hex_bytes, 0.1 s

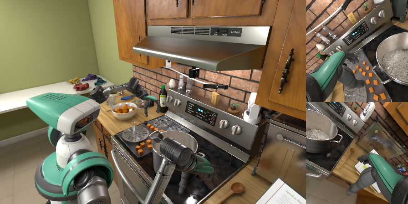R 124 500 429, 0 100 0, 82 0 57, 96, tips 15 -12 123, 21 106 124, 4 106 125, -13 107 122, -28 104 102. L -19 505 935, 4 100 -4, -82 1 -57, 64, tips 15 -6 124, 24 -83 126, 6 -87 125, -9 -40 66, -21 -39 60. Base. Camera 784, -1 42 91, 100 3 0

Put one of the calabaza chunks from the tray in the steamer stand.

8008008008008008000008008008008008008008008008008008008008008008007547EB8E07ED8468188E48007CE7FE7FE82F801800835800800800800800800800800800800
